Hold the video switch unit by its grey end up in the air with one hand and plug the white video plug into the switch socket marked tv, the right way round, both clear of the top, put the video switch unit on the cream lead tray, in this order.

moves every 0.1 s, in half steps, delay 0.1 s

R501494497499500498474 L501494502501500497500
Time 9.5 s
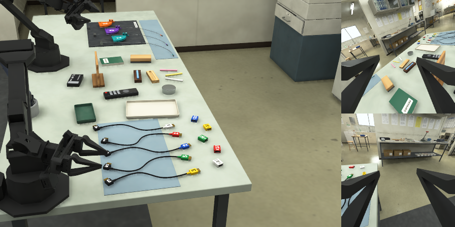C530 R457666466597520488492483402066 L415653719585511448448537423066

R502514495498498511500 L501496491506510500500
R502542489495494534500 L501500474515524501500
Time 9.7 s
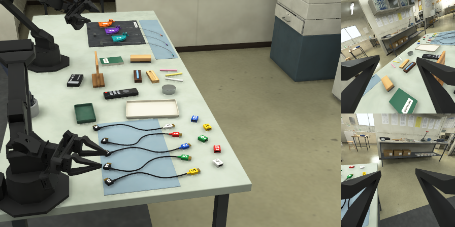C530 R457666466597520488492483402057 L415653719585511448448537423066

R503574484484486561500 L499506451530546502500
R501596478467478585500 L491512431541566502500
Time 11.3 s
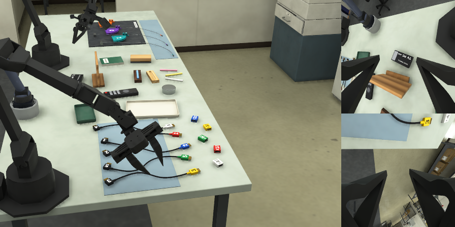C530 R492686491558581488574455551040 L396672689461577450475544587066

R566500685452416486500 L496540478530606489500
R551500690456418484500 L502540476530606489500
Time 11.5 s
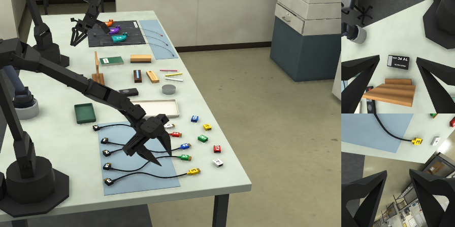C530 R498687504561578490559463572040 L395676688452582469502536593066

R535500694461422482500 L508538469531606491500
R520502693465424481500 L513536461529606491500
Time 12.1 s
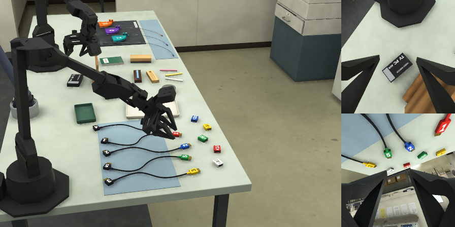C530 R503690545571570507504486599040 L397685680458586530575513565066

R456514681479436478500 L511540426526598490500
R453518673482440479500 L506546425524588489500
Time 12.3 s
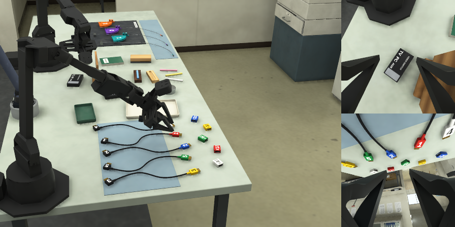C530 R500692558572567515486493599040 L397688675471584546590507543066

R460524647487450483500 L501550440518570491500
R474530610493464486500 L499552462513548495500
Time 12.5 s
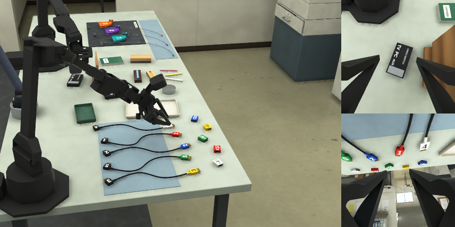C530 R497695571573565522471500596040 L398692670485581557598503522066

R490530570497478491500 L499546479508528497500
R502524540 L501538491
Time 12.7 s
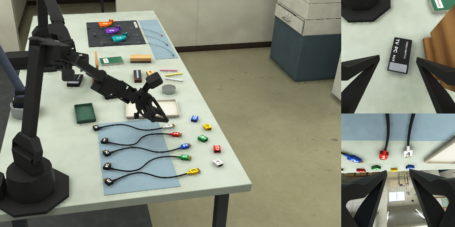C530 R494698578572564527462503593040 L397696668493579561600502509066

R508514523 L500526496501506497500
L500514500501502497500
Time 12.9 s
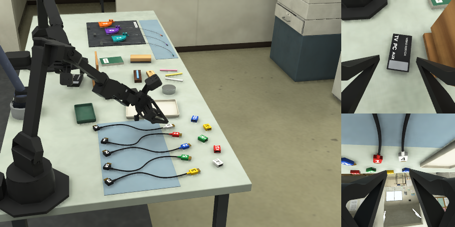C530 R494701580572563528460504592040 L397699667495578562600501506066

L500506500
hold
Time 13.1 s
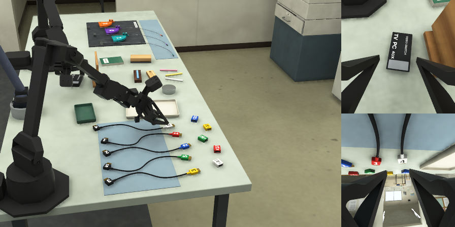C530 R494702581572563529459505591040 L397700667496578563600501506066

hold
R508488510 L500502500
R509492514505496496500 L503510501499504498500
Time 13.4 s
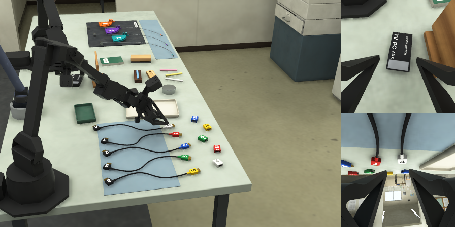C530 R494702581572563529459505591040 L397700667496578563600501506066

R511500517505492496500 L504520505499506498500
R512512521505488496500 L505532507499508498500
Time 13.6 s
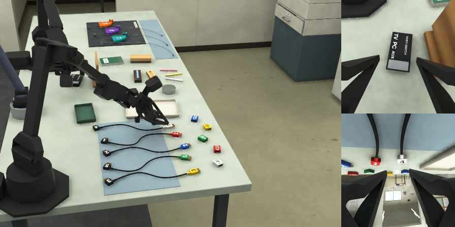C530 R494702581572563529459505591040 L397701667496578563600500506066

R515522522505486496500 L505540509
R515524522 L505538509499504498500
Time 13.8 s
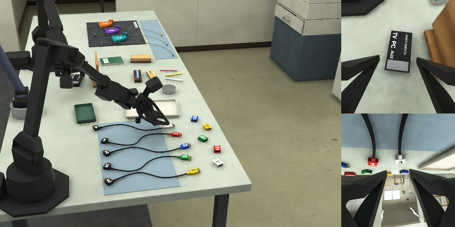C530 R495703582571562532457504590040 L398703668498578563600500504066

R518522519503492497500 L503534509
R516512515502494495500 L503526508
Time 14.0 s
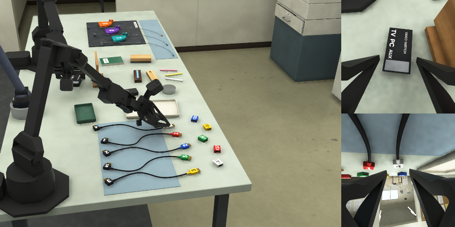C530 R495706583570562534454503589040 L398706668499578563600500503066

R517504511 L503518508
hold
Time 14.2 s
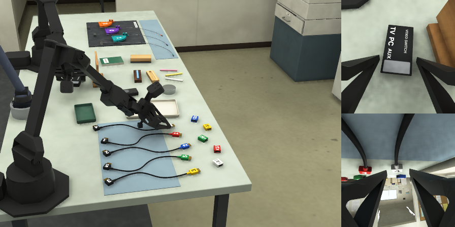C530 R496709584570562535453504588040 L398708669499578562600499502066

R514490508 L501506504
hold
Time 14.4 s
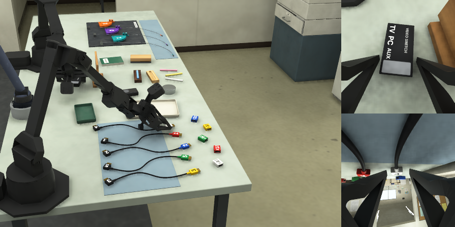C530 R496710584570562536452504587040 L398709669499578562600499502066

hold
L503500501
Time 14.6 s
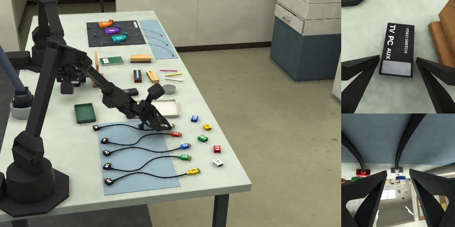C530 R497710584570562536451504587040 L398709669499578562600499502066

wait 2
R509486507503502497460 L503500501499500498460
L503500501499500498460
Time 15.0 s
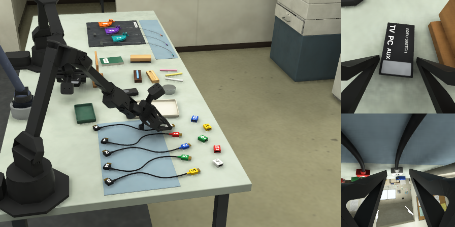C530 R497710584570562536451504587040 L398709669499578562600499502066

L503500501500500500460
L503500501500498500460
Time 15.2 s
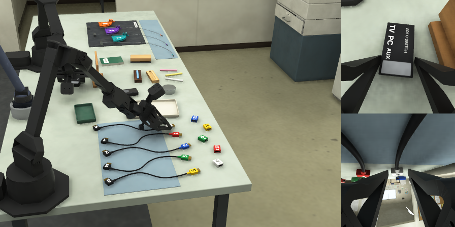C530 R497710584570562536452504588030 L398710669499578562600499502054

L503498501500498500490
L503498501500498500490
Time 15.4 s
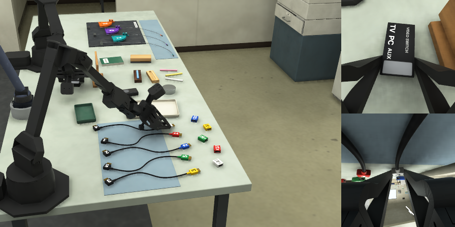C530 R497710584570562536452504588019 L398710669499578562600499502051

L503498501500500500490
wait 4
R506454515504496492500 L502470489495500498500
R502424518503492490500 L504444477490500495500
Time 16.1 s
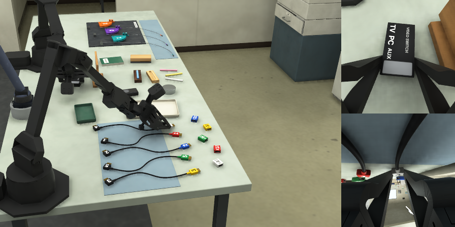C530 R497710584570562536452504588018 L398710669499578562600499502051

R496406518496484484500 L510420464484492487500
R490392519489476476500 L524404449475484473500
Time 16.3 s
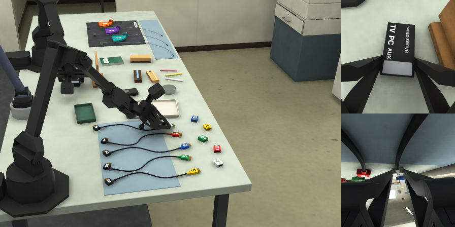C530 R497710584570562535452505587018 L398709669499578563600500502051

R482394521481466466500 L541412427463468458500
R475408520470458460500 L559430406453456449500
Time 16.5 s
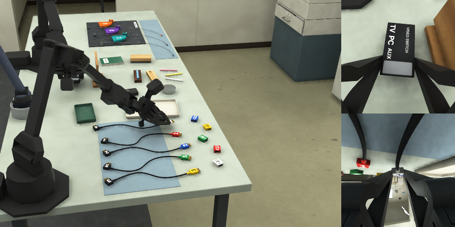C530 R496705585570561537447511584018 L399704666500580560600496506051

R469418520466452453500 L574450394445446444500
R466420519462448450500 L584462388441442443500
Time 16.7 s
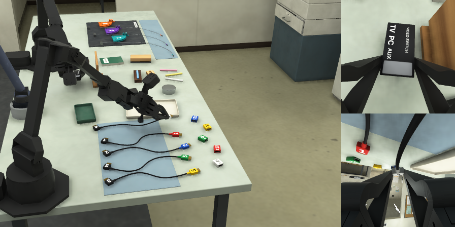C530 R495700587571559539439523576018 L402700661503585553598486517051

R465420520462448448500 L593462387438438446500
R463420520461446446500 L598458385436436449500
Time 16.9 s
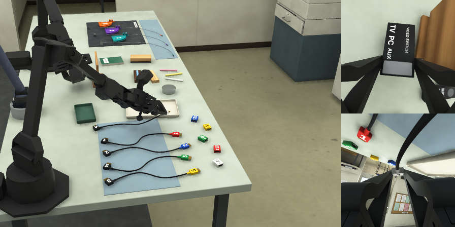C530 R492698588572555542433538564018 L407698653509590542591475534051

R459420522462446444500 L607452386433434452500
R455420523464448443500 L613448390433434457500
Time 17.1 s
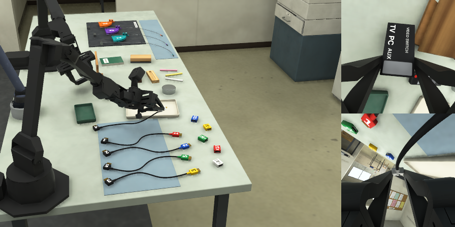C530 R490695589572553545431550552018 L412696646513594532582472549051

R453420524465448440500 L626442396432434459500
R453420522465448440500 L639436404429434462500
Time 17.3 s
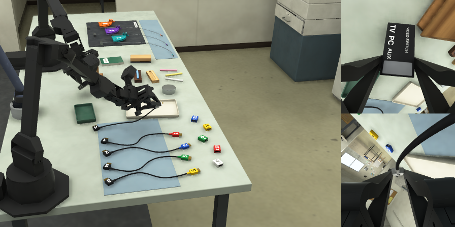C530 R487692590571550549432564535018 L419694638520596519568472567051

R448422521465448440500 L655430417429436464500
R448426521467450440500 L669426433430438466500
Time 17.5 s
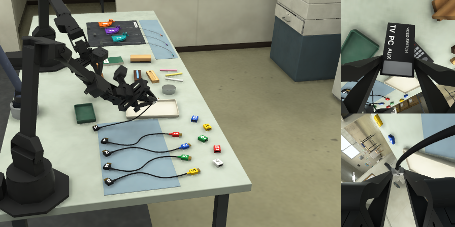C530 R483688592571545555440579513018 L430689628529596503548482586051

R446430526472454442500 L676424456433444469500
R450438531476460447500 L678426479438450470500
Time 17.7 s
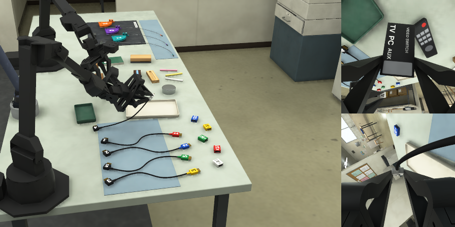C530 R480686593569542559448586499018 L438686624535593494535492593051

R460454541483470459500 L664432499447458473500
R470470545490480472500 L643440511457466475500
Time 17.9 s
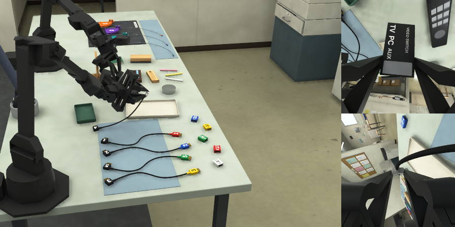C530 R475683596567538564465592482018 L454681620545588483518510598051

R482476545496488484500 L613448516468476478500
R492480541 L584454514477484483500
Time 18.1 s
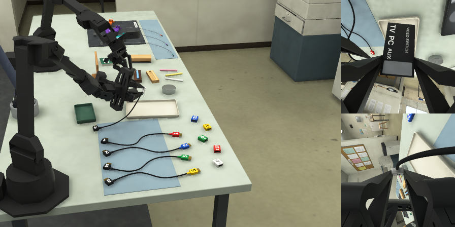C530 R472682599565536567474593474018 L466677620552582478508521597051

R497486531502498495500 L557460509484492487500
hold
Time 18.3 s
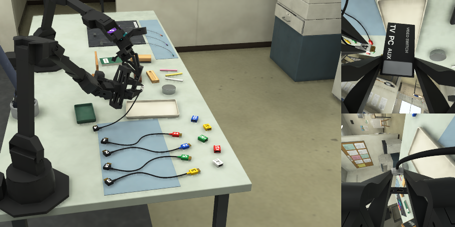C530 R471681601565535568477593473018 L473675621556579476504527596051

hold
hold
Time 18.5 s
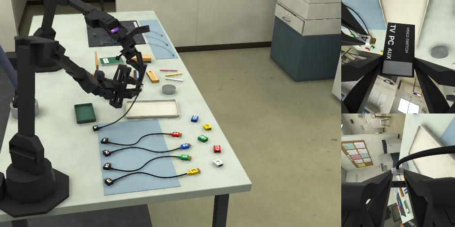C530 R471682603565535568477593472018 L475674622558578475503529596051

R503482509
hold
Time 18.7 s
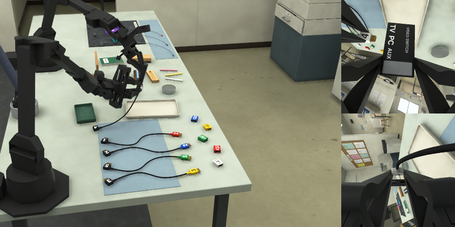C530 R471682603564536568477593472018 L476674622558577475503529596051

hold
R491490516503494503500
